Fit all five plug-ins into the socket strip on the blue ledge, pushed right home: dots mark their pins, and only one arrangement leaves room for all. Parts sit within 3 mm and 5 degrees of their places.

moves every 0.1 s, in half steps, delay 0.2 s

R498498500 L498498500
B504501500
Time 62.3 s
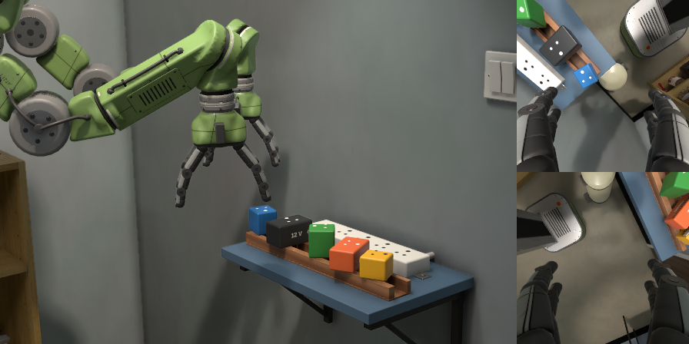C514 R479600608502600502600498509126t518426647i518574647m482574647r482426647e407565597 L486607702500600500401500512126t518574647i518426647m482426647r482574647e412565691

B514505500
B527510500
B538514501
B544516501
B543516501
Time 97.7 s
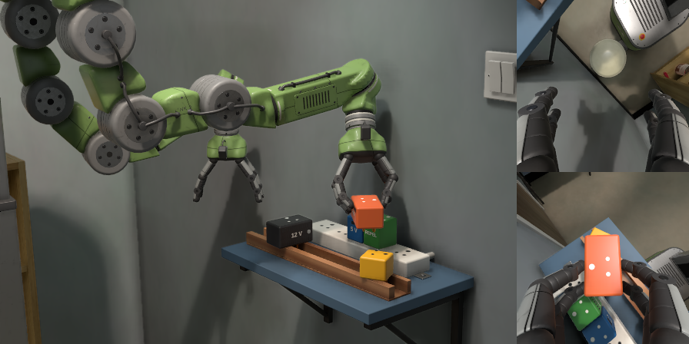C514 R547617649503587452400500495046t519469646i518531646m482531646r482469646e477566644 L477638742500600500401500511126t518574647i518426647m482426647r482574647e409603716

R529494512500460498500
R529498512500462498500
R532500514500462500500
R532502514502466500500
R531504512502470500500
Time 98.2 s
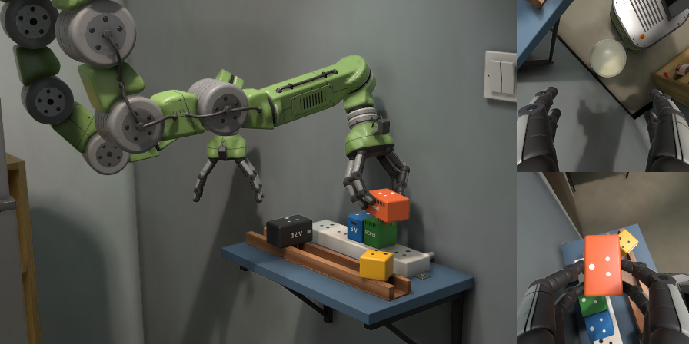C514 R556616653519587455408500461046t519469646i518531646m482531646r482469646e475568644 L477638742500600500401500511126t518574647i518426647m482426647r482574647e409603716

R524510509500476498500
R518512508500484498500
R507508505500492500500
hold
R496498499
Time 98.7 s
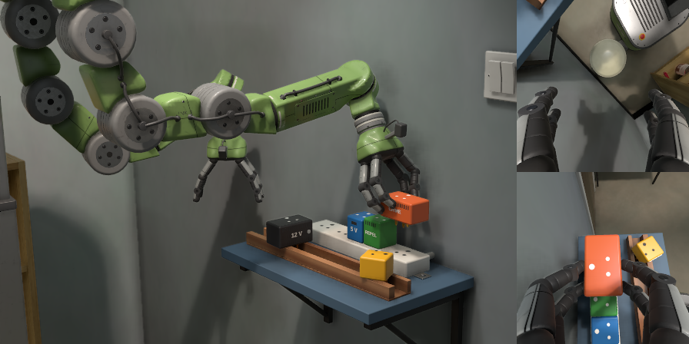C514 R563619656528587460419500442046t519469646i518531646m482531646r482469646e477570645 L477638742500600500401500511126t518574647i518426647m482426647r482574647e409603716

R496498499502500498500
hold
hold
R498510498498498500500
R498522498
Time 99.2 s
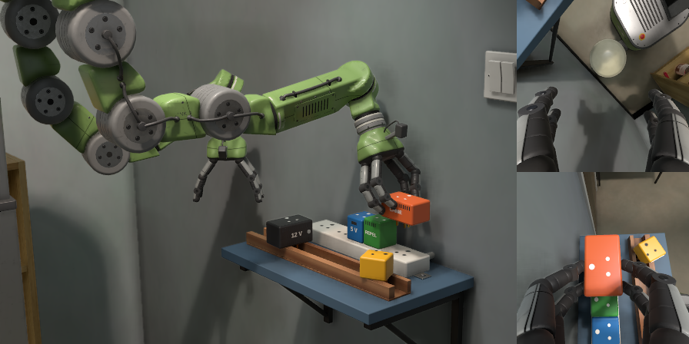C514 R563619656529587461419501441046t519469646i518531646m482531646r482469646e476570644 L477638742500600500401500511126t518574647i518426647m482426647r482574647e409603716

R498530500
R498528500
R496528499
R496528499
R498530498
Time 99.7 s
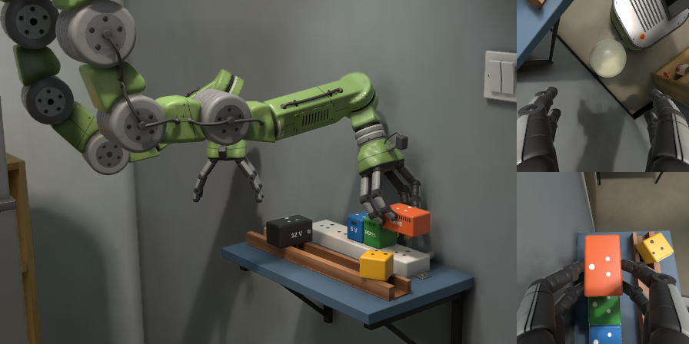C514 R563626656529587460420500441046t519469646i518531646m482531646r482469646e476573644 L477638742500600500401500511126t518574647i518426647m482426647r482574647e409603716

R498528500
R498522500
R498516500
R498514500
R498514498
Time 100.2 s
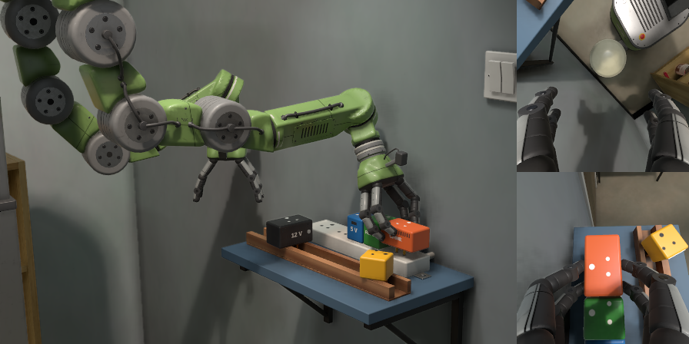C514 R563633656529587460420500441046t519470646i518531646m482531646r482470646e476576644 L477638742500600500401500511126t518574647i518426647m482426647r482574647e409603716

R498510498
hold
hold
hold
R498512498t499526491i500463485m500463485r500536486
R498522498t499536485i500451474m500451474r500548475
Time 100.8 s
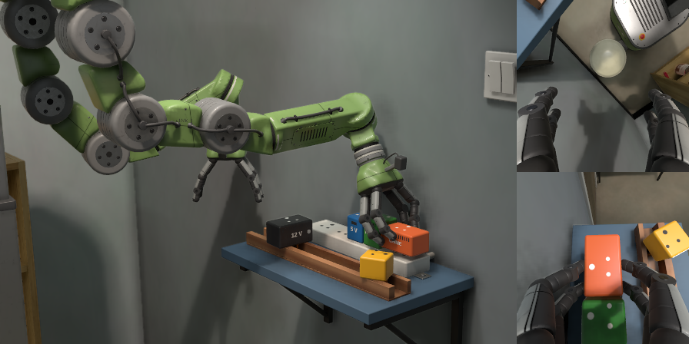C514 R563635656529587460420500441046t519470646i518531646m482531646r482470646e476577644 L477638742500600500401500511126t518574647i518426647m482426647r482574647e409603716

R498530498t500536484i500450473m500450473r500549474
R498532498
R498528498t500536484
R498524498i500450475m500450475
R498514498
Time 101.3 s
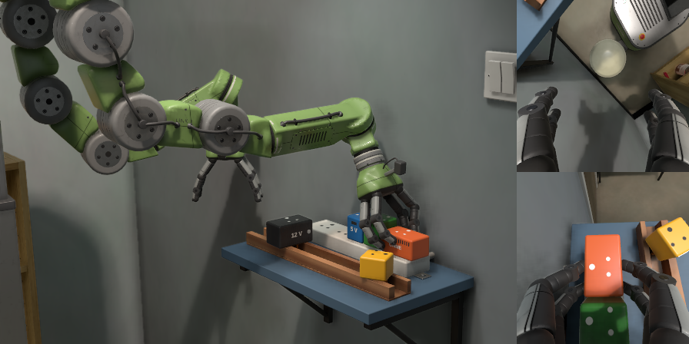C514 R563638656530587460420501441044t519471646i518531646m482531645r482471646e477578645 L476638742500600500401500512126t518574647i518426647m482426647r482574647e410603716

R498502498
R498500498
hold
hold
R496500501t500528489i500460483m500460483r500539483
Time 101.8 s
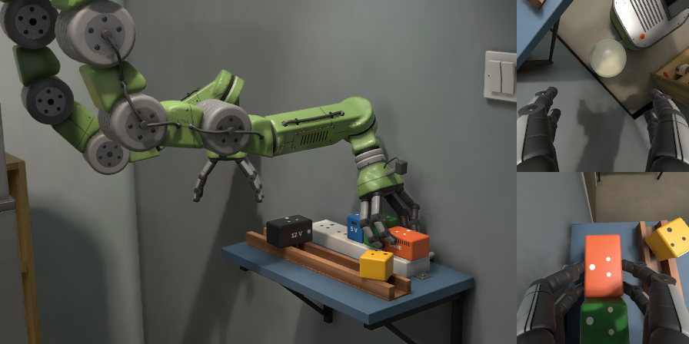C514 R563637656529587460419500441044t519471646i518531646m482531646r482471646e477577644 L477638742500600500401500511126t518574647i518426647m482426647r482574647e410603716

R498498500t500510498i500485497m500485497r500515497
R498496500t500499500i500500501m500500501r500500501
R498494500502500500500i500501500m500501500r500499500
R496486499505504497500t500498500i500501500m500501500r500498500
R495474495510508492500t500498499i500501499m500501499r500498499
R494466491517512486500t500495500i500504500m500504500r500494500
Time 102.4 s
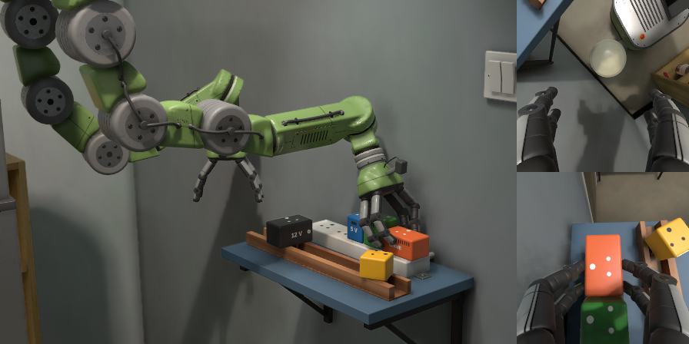C514 R563637656529587461420500441049t519469646i518534647m482534647r482469647e477577644 L477638742500600500401500511126t518574647i518426647m482426647r482574647e409603716

R491464486523514485500t500488500i500510500m500511500r500488500e474508473
R490466480527518484500t500488501i500511500m500511500r500488500
R487470476530520486500m500508500r500491500
R486478474530520489500
R486482474531520491500i500502500
